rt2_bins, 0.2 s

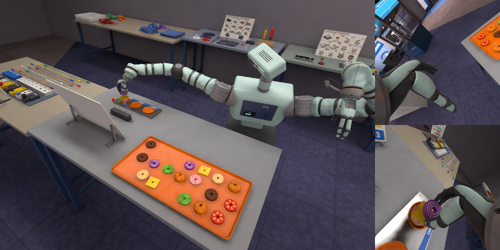R 128 -888 89, 0 -1 -100, -26 -97 1, 47, tips 12 8 105, 18 68 105, 3 68 105. L 483 242 331, 0 0 -100, -100 0 0, 81, tips 13 10 103, 18 -89 104, 3 -90 105. Base. Camera 1221 -133 782, -77 -20 -61, -28 96 4

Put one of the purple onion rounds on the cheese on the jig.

0 128 128 125 128 128 128 151 128 128 128 128 128 128 128 128 128 128 128 128 128 128 128 0 128 128 128 128 128 128 128 128 128 128 128 128
